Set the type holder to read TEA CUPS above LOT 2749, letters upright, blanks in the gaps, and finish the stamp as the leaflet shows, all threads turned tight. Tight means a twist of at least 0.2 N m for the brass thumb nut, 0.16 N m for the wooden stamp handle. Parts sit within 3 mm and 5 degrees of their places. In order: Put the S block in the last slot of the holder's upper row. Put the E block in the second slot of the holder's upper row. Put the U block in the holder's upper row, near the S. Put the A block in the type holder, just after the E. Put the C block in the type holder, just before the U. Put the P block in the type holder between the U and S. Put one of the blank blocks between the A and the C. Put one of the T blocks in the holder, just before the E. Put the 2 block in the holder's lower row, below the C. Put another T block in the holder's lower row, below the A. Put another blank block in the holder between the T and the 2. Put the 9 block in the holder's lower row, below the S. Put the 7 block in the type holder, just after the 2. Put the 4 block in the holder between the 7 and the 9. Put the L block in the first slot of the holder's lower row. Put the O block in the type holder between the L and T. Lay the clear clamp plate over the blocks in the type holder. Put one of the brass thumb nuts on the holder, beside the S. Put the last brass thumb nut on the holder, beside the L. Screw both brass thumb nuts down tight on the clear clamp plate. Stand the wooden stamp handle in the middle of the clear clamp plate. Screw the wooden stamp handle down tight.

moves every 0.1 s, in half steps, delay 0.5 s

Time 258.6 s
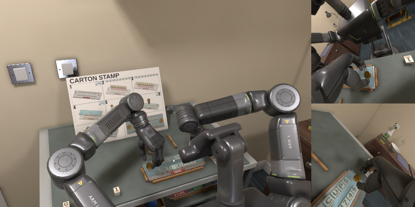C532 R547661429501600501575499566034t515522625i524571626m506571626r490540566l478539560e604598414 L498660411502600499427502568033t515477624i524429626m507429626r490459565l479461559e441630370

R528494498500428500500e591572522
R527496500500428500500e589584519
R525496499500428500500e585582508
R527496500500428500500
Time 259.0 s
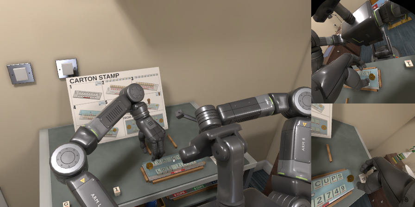C532 R553658430501600501533499594034t515522625i524571626m506571626r490540566l478539560e622602414 L498653411501600499427502568033t515477624i524429626m507429626r490459565l479461559e443627370

R528494498500428500500
R526496497500428500500
R525496499500426500500
R527496500500426500500
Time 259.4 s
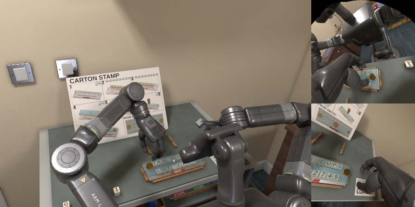C532 R558658430500600501480499598034t515522625i524571626m506571626r490540566l478539560e642618417 L498653411501600498427502568033t515477624i524429626m507429626r490459565l479461559e443627370

R527496500500428500500
R526496497500426500500e527534482
R526496497500426500500e517524488
R525496499500428500500e508518497
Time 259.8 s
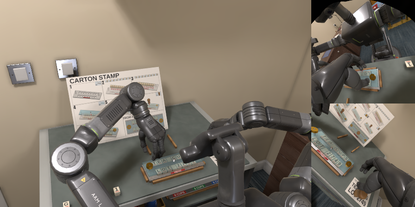C532 R563657430499600501438498578034t515522625i524571626m506571626r490540566l478539560e654630414 L498653411501600499427502568033t515477624i524429626m507429626r490459565l479461559e443626370

R525498499500428500500
R523502498500428500500
R521504499500434500500
R518506500501444498500
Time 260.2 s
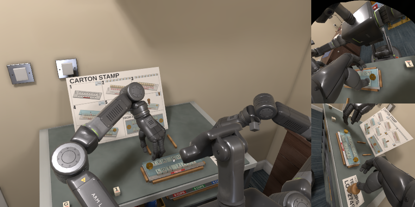C532 R570657430498600500404498529034t515522625i524571626m506571626r490540566l478539560e663641409 L498653411501600498427502568033t515477624i524429626m507429626r490459565l479461559e443627370

R512510497503460499500
R506516496502480501500
R502516496
L499498497
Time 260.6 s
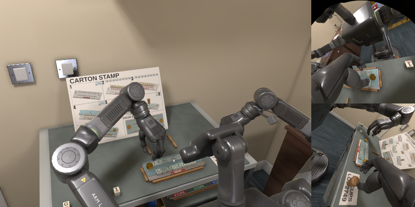C532 R575657430498600499402498478034t515522625i524571626m506571626r490540566l478539560e662644411 L498653411501600499427502568033t515477624i524429626m507429626r490459565l479461559e443627370

hold
R498498499
hold
hold
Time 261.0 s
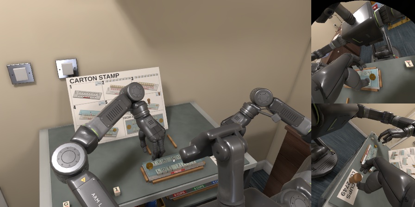C532 R577660430498600499408498461034t515522625i524571626m506571626r490540566l478539560e661645412 L498653411501600499427502568033t515477624i524429626m507429626r490459565l479461559e443627370

hold
L497498496
hold
hold
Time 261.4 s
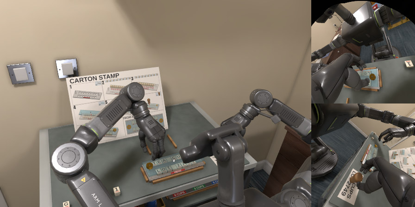C532 R577661430498600499408498461034t515522625i524571626m506571626r490540566l478539560e661645412 L498653411501600498427502568033t515477624i524429626m507429626r490459565l479461559e443627370

hold
R498512495t500496500i500504500m500504500
R496526494
R498528495
R499522497
R499512497
R499502497501500498500
